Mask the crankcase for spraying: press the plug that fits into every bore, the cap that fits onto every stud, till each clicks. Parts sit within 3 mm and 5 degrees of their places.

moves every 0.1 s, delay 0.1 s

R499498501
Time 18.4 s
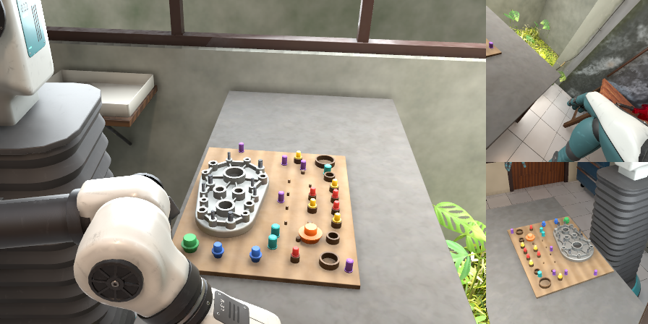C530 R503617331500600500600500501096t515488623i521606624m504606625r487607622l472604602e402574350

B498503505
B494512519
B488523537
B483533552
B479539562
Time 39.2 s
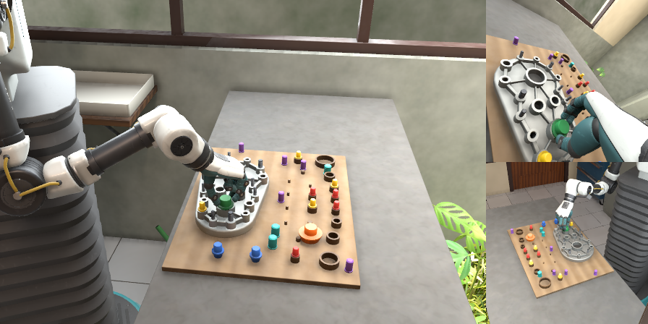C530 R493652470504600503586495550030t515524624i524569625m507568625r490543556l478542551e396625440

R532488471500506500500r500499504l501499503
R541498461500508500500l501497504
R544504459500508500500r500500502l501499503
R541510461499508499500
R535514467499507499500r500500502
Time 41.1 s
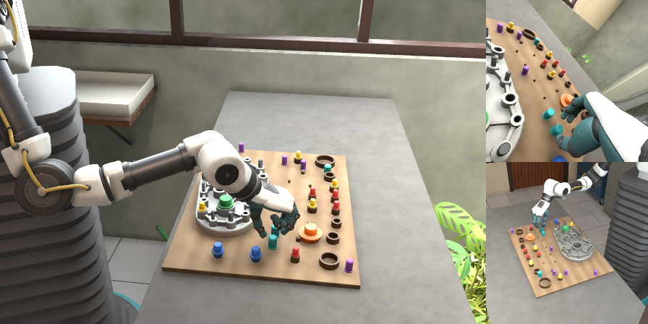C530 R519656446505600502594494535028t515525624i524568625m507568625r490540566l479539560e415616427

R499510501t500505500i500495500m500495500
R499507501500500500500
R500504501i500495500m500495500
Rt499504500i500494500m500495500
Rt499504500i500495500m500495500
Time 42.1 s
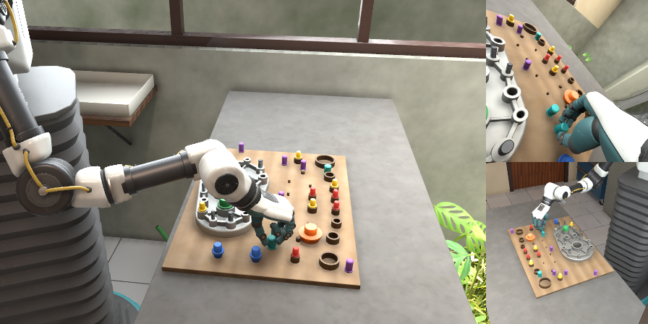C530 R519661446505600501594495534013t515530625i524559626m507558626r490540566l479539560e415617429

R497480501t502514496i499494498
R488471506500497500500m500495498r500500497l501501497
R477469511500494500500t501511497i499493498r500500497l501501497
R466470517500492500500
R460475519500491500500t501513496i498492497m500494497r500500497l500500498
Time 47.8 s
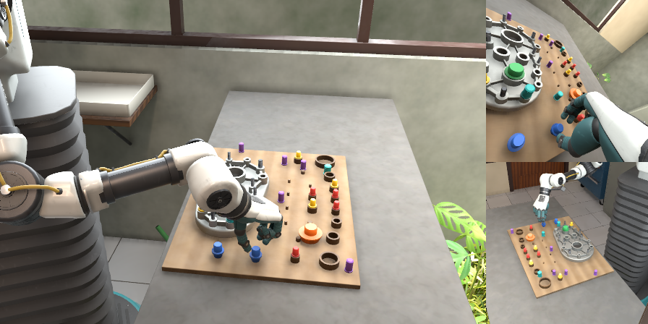C530 R509655436503600503576495565026t515527624i524568626m506568625r490540566l478539560e412606406

R500510502
R499510501t500504500i500494500m500495500
R500506501
R500503500t500504500i500494500m500495500
Rt500504500i500493500m500495500
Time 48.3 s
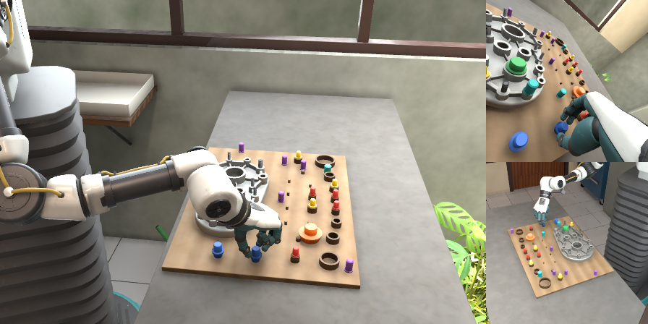C530 R510660436504600503576495565020t515529624i524564626m506564625r490540566l478539560e411608409

Ri500494500m500495500
R499499501t500504500i500493499m500495500
Rt500499500i500499499m500495500
R499499501t500502499i499497499m500499499
R499497501t501509497i499494498m500497498r500500499l500500499
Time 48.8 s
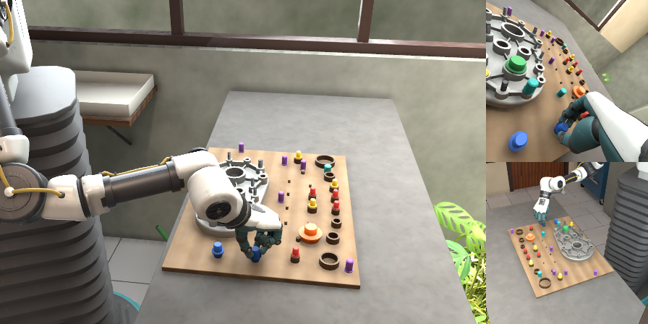C530 R510660436504600503576495565012t515531625i524558626m506558626r490540566l478539560e411608409

R499488501t502516495i498492497m500496497r500500497l501500497
R499478503500499500500t502514496i499492498
R497472515500493500500r500500497l501501497
R494472531500487500500i498492498r500500497l501501497
R493478544500482500500m499495498
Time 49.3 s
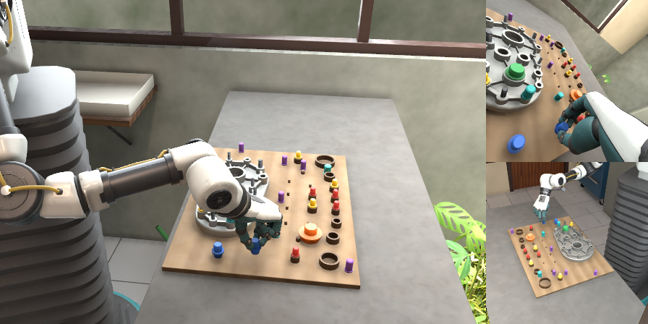C530 R509654438504600503574495567010t515533624i525557626m507558625r490540563l479539557e412606406

R492485550500480500500r500500497l500500498
R491491553500479500500i498492497r500500497l500500498
R490493553500479500500l500500498
R490494553500480501500r500501498l500501498
R491495552500480501500r500501498l500501498
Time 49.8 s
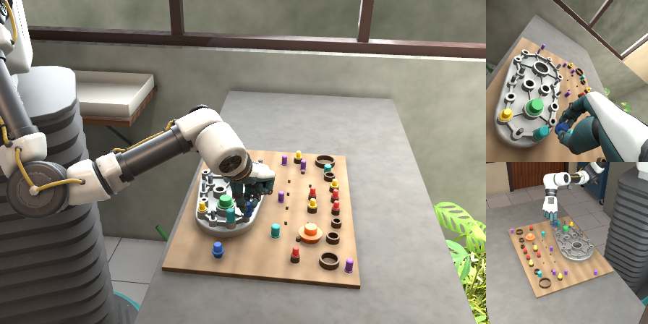C530 R505647461503600504549495587010t515532624i524557626m506557625r490540559l479540553e417613421

R491496551500480500500
R491498547500481500500
R493502535500486500500r500501499l500501499
R495505522500492500500
R497504510
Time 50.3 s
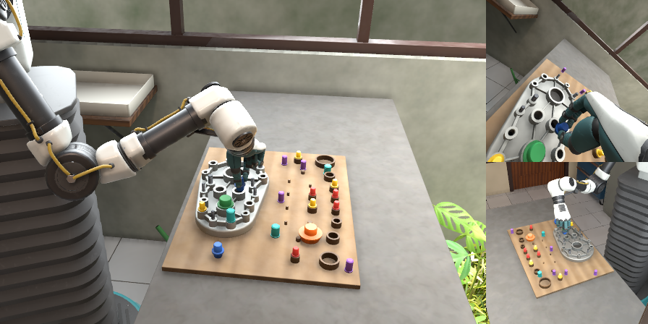C530 R501647483502600505520495598010t515532624i524557626m506557625r490541557l478541551e423617444

Rr499502499
R499498500500500500500
hold
hold
R499501502
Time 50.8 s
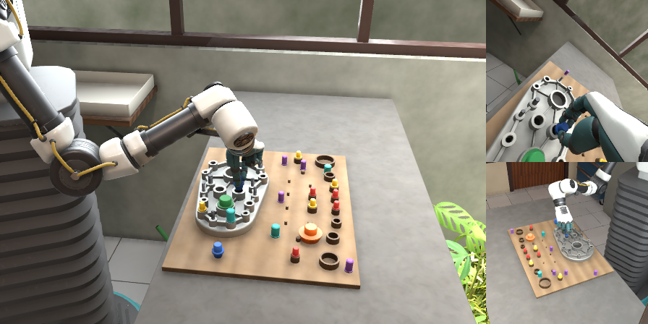C530 R501648485501600505517495598010t515532624i524557626m506557625r490543556l478542551e423617446

R499503503
R498506502
R498507501
R498509501
R499511501
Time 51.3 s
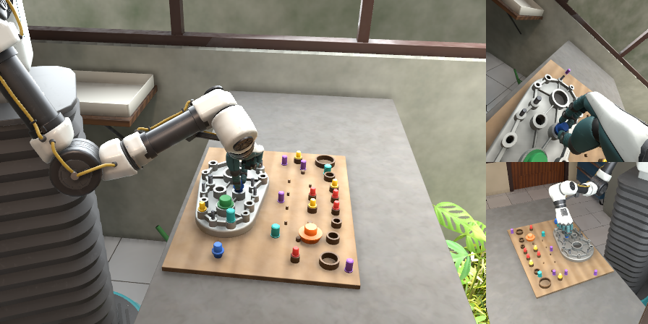C530 R501651486501600505517495598010t515532624i524557626m506557625r490543556l478542551e422618447

R499512501
R499511501
R498512500t502514496i498491497
R499514500t502516495m500495498
R499514500t502518495i498491497m500494498
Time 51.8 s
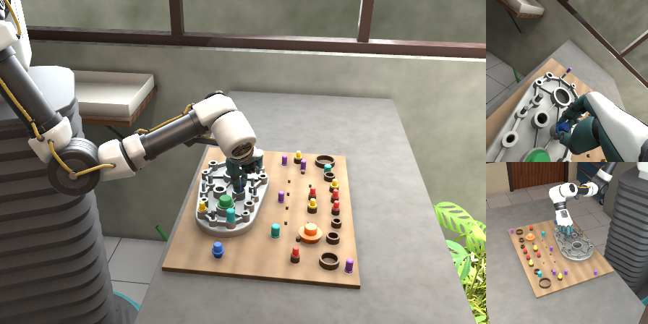C530 R501654486503600505517494598009t514532624i524556626m506556624r490543556l478542551e422618448

R499512500
R499507500
R498502500
R499498500
R498494501
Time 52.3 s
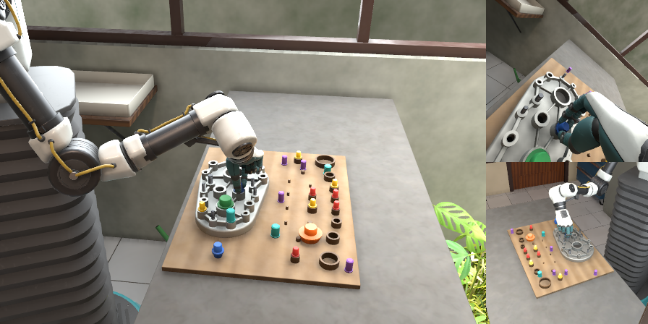C530 R501653486502600505517495598009t514533624i524557626m506556625r490543556l478542551e422618447

hold
Rt502514495m500494497
R499495501t502516495m500493497
Rt502517494i498489496m500493496
hold
R499496501t501509497i499495498m500496498
R498498501t499500500i499500500m500500501
Rt500498500i499503500m500502500
Rt500496500i500504500m500505500
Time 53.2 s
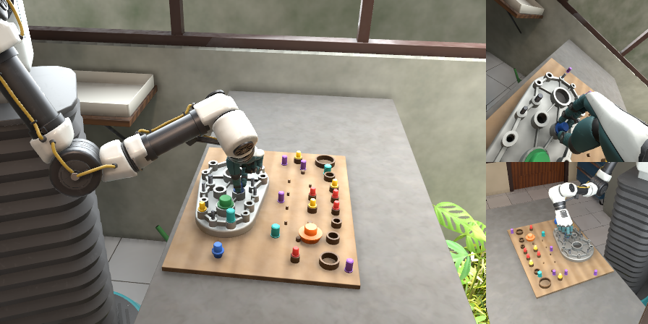C530 R501653486501600505517495598011t514532624i524557626m506557625r490543556l478542551e422618447

R499494501t501492499i500512499m500510499r500499502l500499501
R499486500i500510500m500510500r501497503l501497503
R508481501500503500500t501498500i500506499m500506500r500498506l501498505
R524483503500509500500r500499504
R539491506500514501500t500505500i500497499m500499500r500500507l500500506
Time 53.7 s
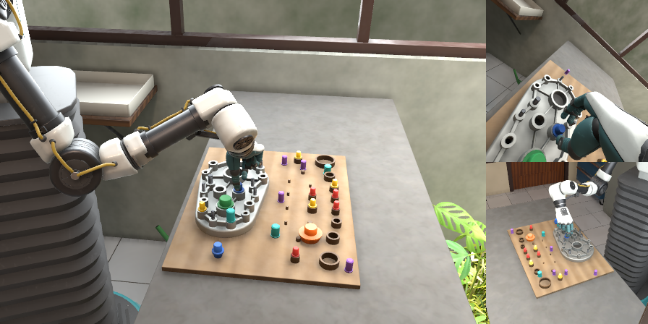C530 R501649486502600505518495598030t515524624i524569626m506568625r490540559l479539554e423617447

R548499507500517500500t501509498i499495499m500496499r500500503l500500503
R547508506500517500500t500503500i499500500m500499500r500500504l500500503
R542514505500516500500t501508499i499498500m500497499r500500499l501500500
R529518504500513499500t500499500i500501500m501500500r500500501l501500501
R515518502499509499500t500506498i500496499m500496499r500500499l500500499
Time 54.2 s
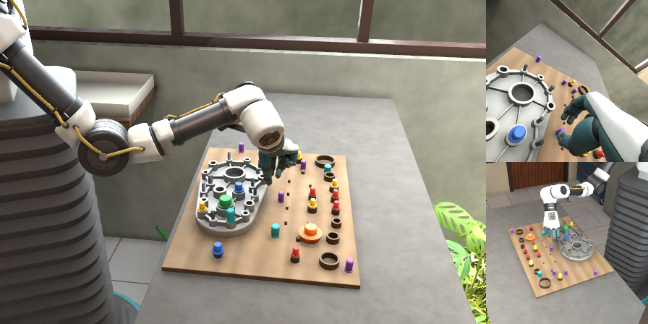C530 R522650489501600505542495591020t516531624i523566625m506566625r490540565l479539559e436610455

R504515501t499495501i501501501m500501501r500500502l500500501
Rr500500501
R499501501500501499500
hold
hold
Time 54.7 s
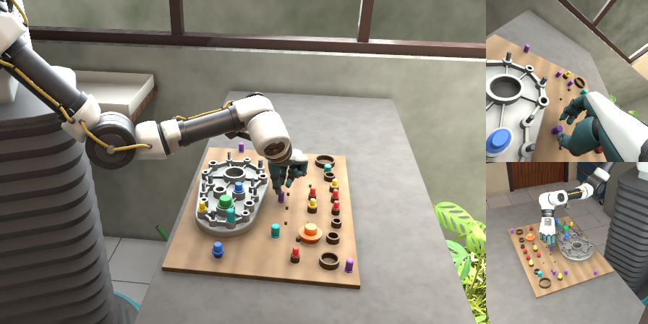C530 R527656489502600505549495587022t515529624i524566626m506565625r490540566l479539560e437609458

R499503500
R498508501500499499500
R498511501
R498510501t500505500i500494500m500495500
R499506500
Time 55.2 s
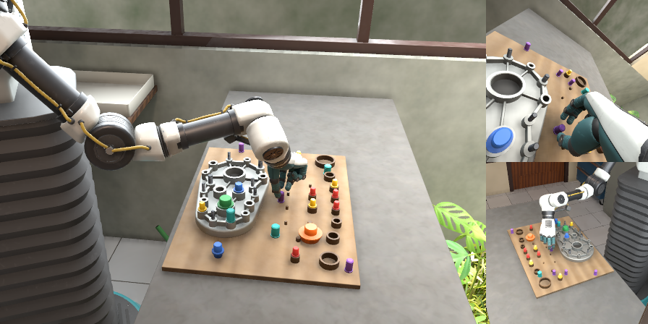C530 R526659489503600505549494587022t515528624i524566626m506566625r490540566l479539560e437609458

R499503500t500505500i500493500m500495500
Rt500504500i500493499m500495500
Rt500504500i500493499m500495500
Rt500504500i500494500m500495500
Rt500501500i499500500m500499500
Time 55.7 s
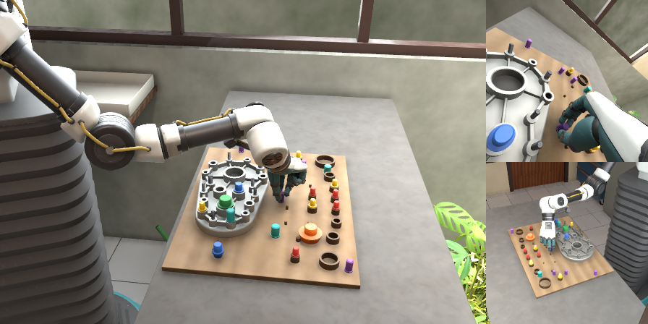C530 R527661489503600505549494587008t515534625i524556625m506558626r490540566l479539560e437609458

Rt501508497i498498498m500497498r500500499l500500499
R499497501t502514495i498495497m500494496r500500497l500500497
R499488501t502517494i498492497m500492496l501500497
R498476500r500500497
R490466494r500500497l501501498
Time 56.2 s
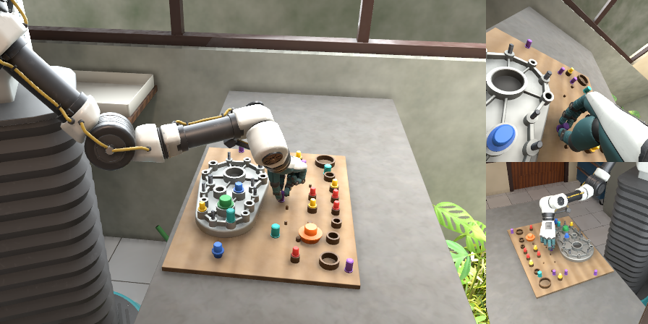C530 R526660489503600505549495587005t516537624i523556625m506557625r490540563l479539557e437609458

R481462486l501500498
R468467477t501514495i499492497r500500497l500500498
R460475470r500500497l500500498
R455485467
R454490465r500501497l500501498
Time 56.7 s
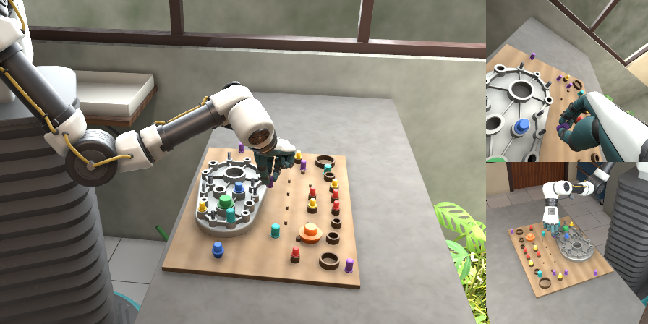C530 R516646481504600504549494587004t515537624i524555625m507557625r490540560l479539554e428615447

R453493465500500501500
R453496465
R456497468r499501499l500501499
R460500472
R471503481
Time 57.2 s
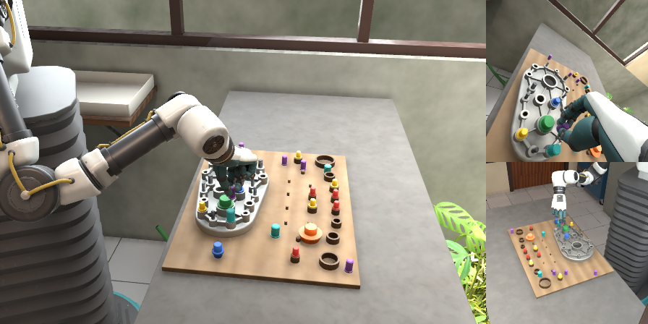C530 R495643464503600504549495587004t515537624i524555625m507557625r490541557l479541552e409614417

R483506489t500515495r500502499l500501499
R493505496
hold
R500500501
hold
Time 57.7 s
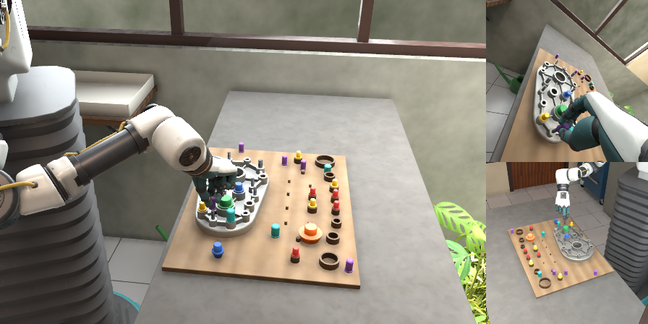C530 R486645458503600505549495587004t515537624i524555625m507557625r490543556l478542551e402607404

hold
hold
R499501502
R499503503
R499506503
R499507502
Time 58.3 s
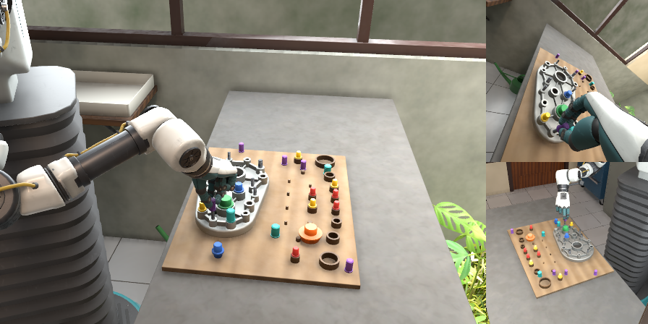C530 R486646459503600505549495587004t515537624i524555625m507557625r490543556l478542551e402608404

R500510501
R500511501
R499512501
R499511501
R499509501
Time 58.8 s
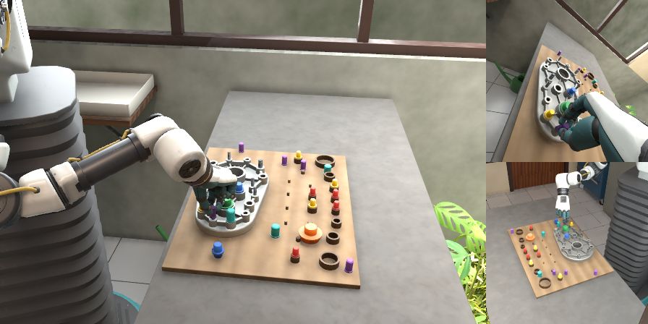C530 R486652459503600505549495587004t515537624i524555625m507557625r490543556l478542551e400611408

R500507501
R499508500t502515494i498494498m499492496
R500508500
R500506500
hold
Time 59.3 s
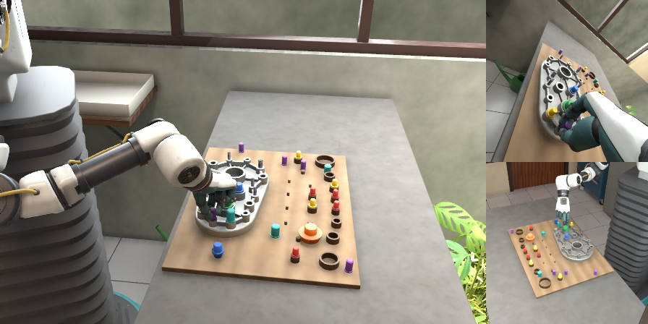C530 R486654459503600505549494587004t515537624i524554625m506557625r490543556l478542551e400612409

R500499500
R500495500
R500492501
R500491501
R500491501
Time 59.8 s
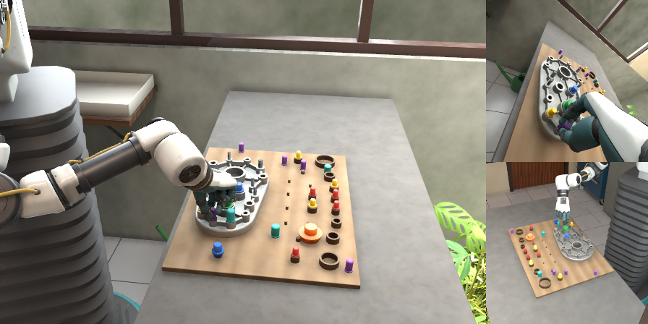C530 R486653459502600505549495587004t515537623i524555625m506558625r490543556l478542551e400611409

hold
Rt501514495m500490495
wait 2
R499497501t500507498i499496499m499495498
R499499501t500501500i500501500m499500500
Rt500498500i500502500m500502500
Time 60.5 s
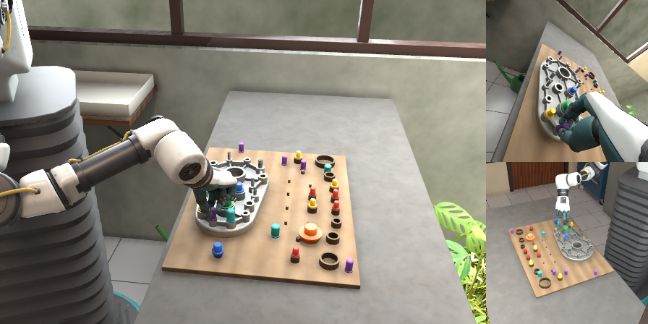C530 R486652459503600505549495587006t515536624i524555626m506558626r490543556l478542551e400611408

R500497501t500496500i500504500m500504500
R500489500t500492500i500510500m500508500r500499502l500499501
R500481497t500498500i500504500m500501500
R503484481t500495500i500508500m500505500r500498506l501498505
R506495463t500497500r500499504l501499503
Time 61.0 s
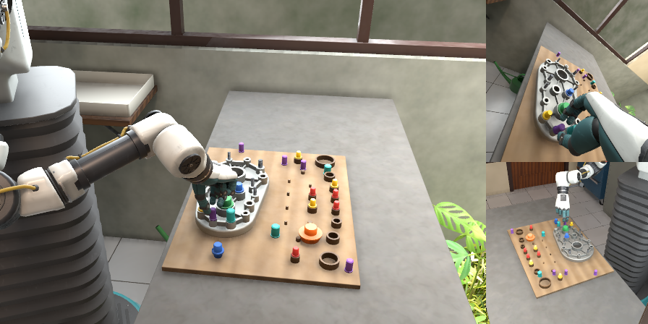C530 R486647458503600505549494587018t515530624i524563626m506564626r490542557l478541552e401609406

R509507454i500504500l501498504
R508514457r500500502l501498503
R506517472t500499501
R502518485r500500502l500500502
R501511496t500499500r500500502
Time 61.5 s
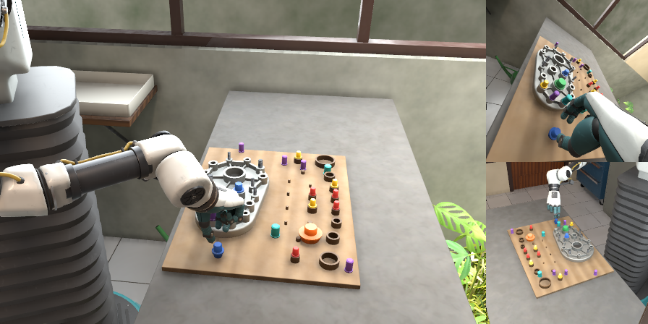C530 R490653439503600505549494587026t515527624i524567626m506568626r490541563l479538557e404594391

Rr500500502l500500501
R500499501r500500502l500500502
hold
Rr500499501
R499501501r500499501
R499506502500501500500
R499510502
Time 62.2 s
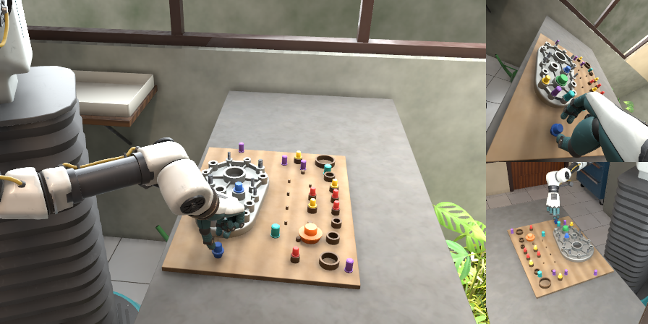C530 R490655439503600505549495587027t515526624i524567626m506568626r490540566l478539560e403596392

R500511502
R500509501t500505500i500494500m500494500
R500505501
R500502501i500494499m500494499
Rt500504500i500494499m500494499
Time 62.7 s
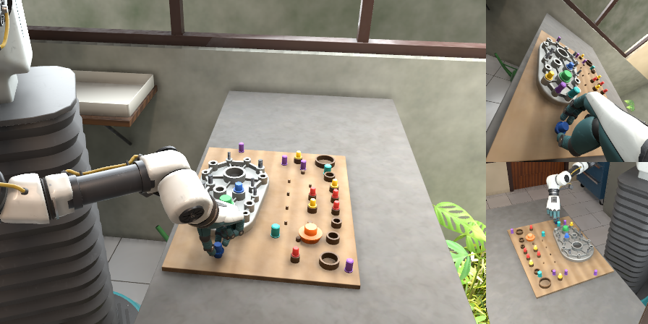C530 R490660439503600505550494586019t515529624i524563626m506563626r490540566l478539560e402600395

Rt500504500i500495500m500494500
Rt500504500
Rt500502499i499500499m500499499
Rt501509497i499497498m500497497r500500498l501501498
R500493500t502515495i498494497m500494496r500500497
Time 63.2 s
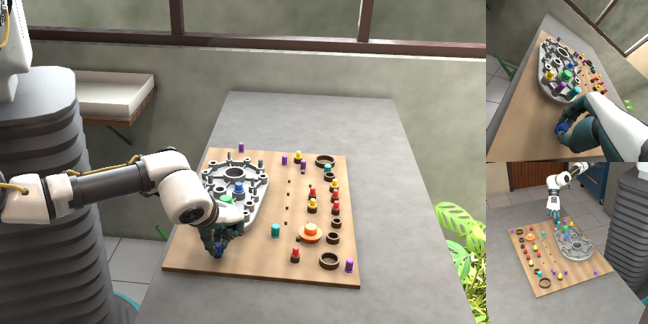C530 R490660439503600505550494586012t515532625i524558626m506559626r490540566l478539560e402600396

R500482500t502517495i499493498m500492497l501501497
R500469505r500500497l501500497
R499459514t501515495i499492498m499492497r500500497
R499458528m499492496r500500497l500500498
R499465542i498492497r500500497l500500498
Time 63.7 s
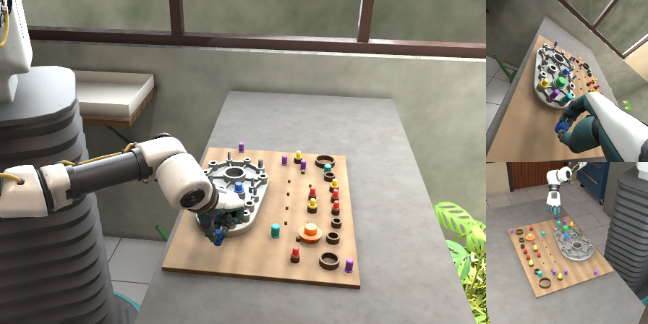C530 R490648442503600505550495586009t515534624i524559625m506559625r490540561l479539556e404593390

R500476554
R500486559r500501497l500501498
R500494560
R499500560
R499505557r499501498l500501498
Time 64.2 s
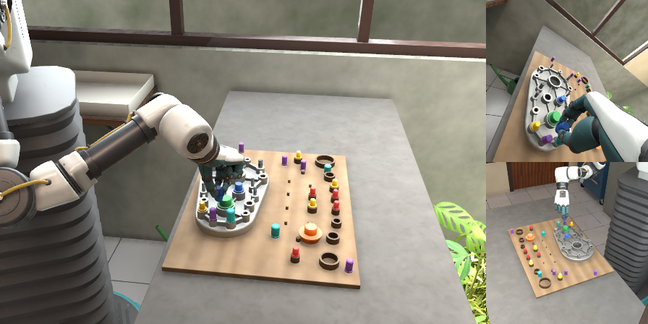C530 R490640465503600505550494586009t515534624i524558625m506558625r490541558l479540553e406613413

R499510553
R499515541
R499518524r500502499
R499515510
R499508503500500500500
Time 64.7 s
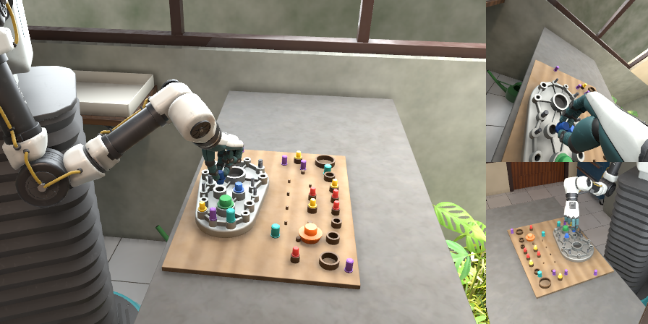C530 R489646486503600505550495586009t515534624i524558625m506558625r490542556l478541551e405624448

hold
hold
hold
R498500501
R497502501
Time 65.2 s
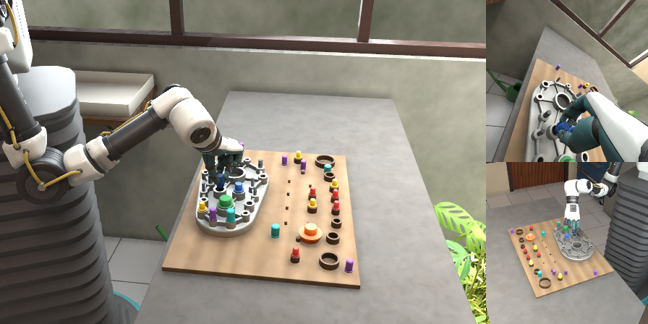C530 R489648487503600505550495586009t515534624i524558625m506558625r490543556l478541551e404624449

R497505501
R498508501t500514495m500493497
R499510501
R500511501
R499512501
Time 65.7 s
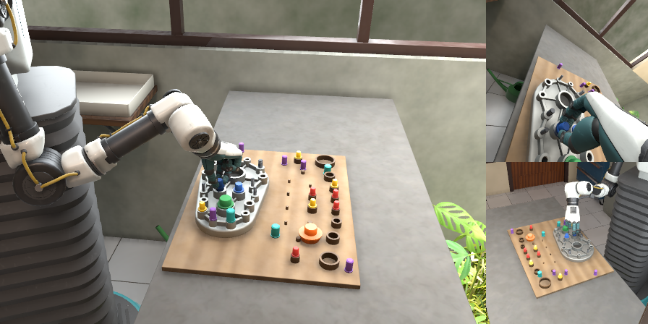C530 R489652487503600505550494586009t514534624i524558625m506558625r490543556l478541551e403625449

R499511501
R498512500
R498513500
R498513500t503516495i499494498
R498512500
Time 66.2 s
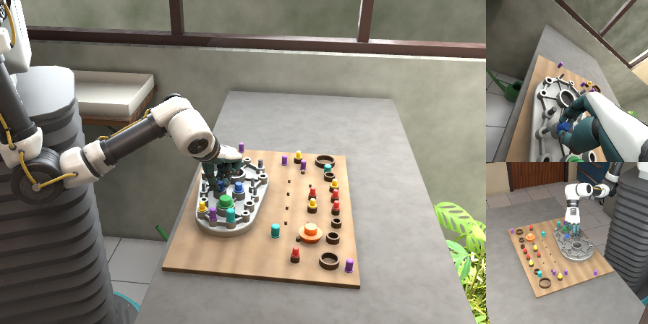C530 R489654487504600505550493586009t514533623i524557624m506558624r490543556l478541551e402625449

R498507500
R498501500
R498497500
R498494500
R498494501
hold
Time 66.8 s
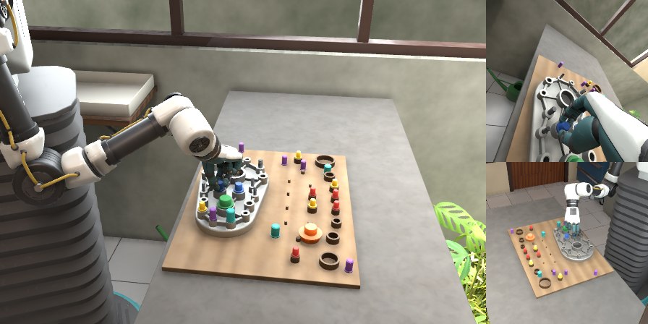C530 R489653487503600505550495586009t514534624i524558625m506559625r490543556l478541551e402625449

hold
R499497501t501507498i499496499m500495498
R499498501t501500500i500501500m500499500
Rt500498500i500502500m500502500
R498497501t500496500i500504500m500505500
R499488501t500494500i500507500m500508500r500499502l500499501
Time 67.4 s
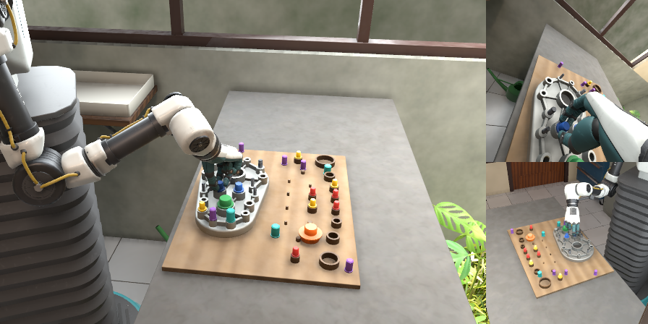C530 R489653487503600505550495586014t514532624i524561625m506562625r490543556l478541551e402625449

R501480498t500498500i500503500m500503500l501498502
R513478485t500499500i500502500m500501500l501498503
R523484471r500498506l501499504
R533492460t501500500r500499504
R535498456
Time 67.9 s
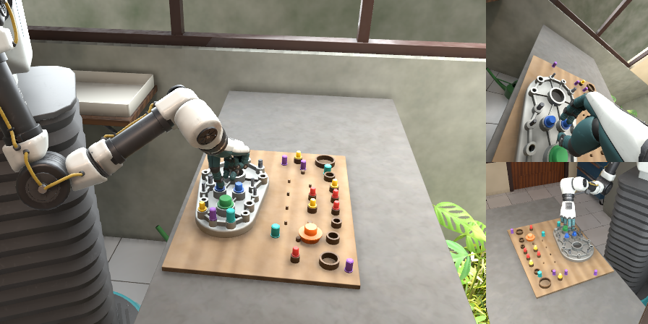C530 R494646480503600505550495586021t514529624i524565625m506565625r490541560l479539555e408623442

R536502455r500500502l500500502
R535503456
R535504456r500500502l500500502
R535505456r500500502l500500502
R535506455r500500502
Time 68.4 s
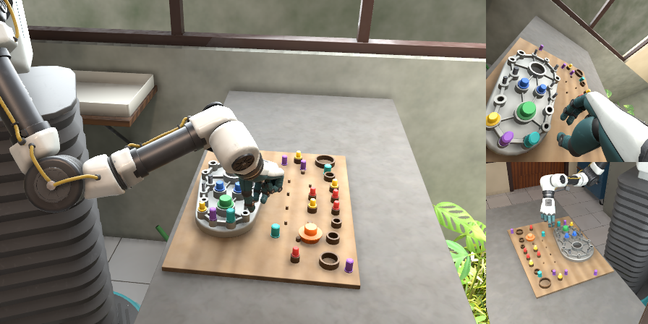C530 R512648458502600505550495586021t515529624i524565625m506565625r490541563l478539558e422612425

R534506457499500500500l500500502
R532506459r500499501
R528505465r500499501
R519507475
R511508485
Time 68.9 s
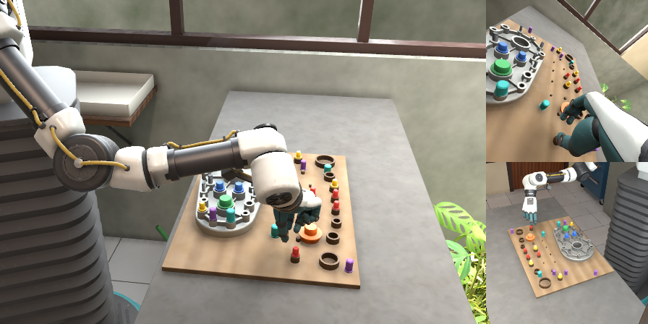C530 R528652438502600505550495587021t515529624i524565625m506565625r490540566l478539560e437601423

R503506494
hold
hold
hold
hold
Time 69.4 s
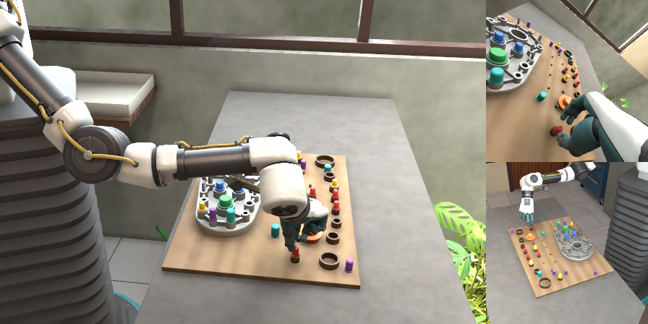C530 R530654436502600504550495586021t515529624i524565625m506565625r490540566l478539560e441598425

R499503501500499499500
R499507500
R499510501
R499509501t500503500i500496500m500495500
R499506501
R499503500t500503501i500495500m500495500
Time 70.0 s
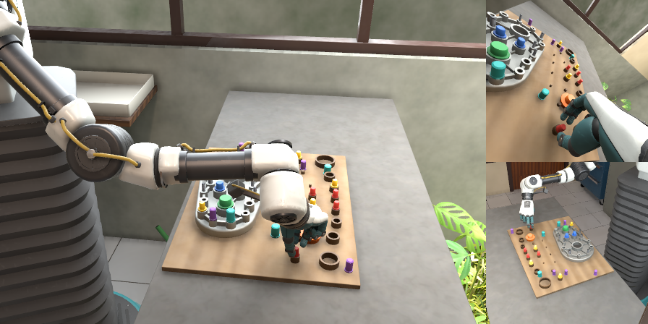C530 R530658436503600504549495587020t515529624i524564625m506564625r490540566l478539560e443598426

Rt500503501i499495500m500495500
Rt500503500i499495500m500495500
Rt500505500i500495500m500495500
Rt500506500i500495500m500494500
Rt500501500i500499500m500494500
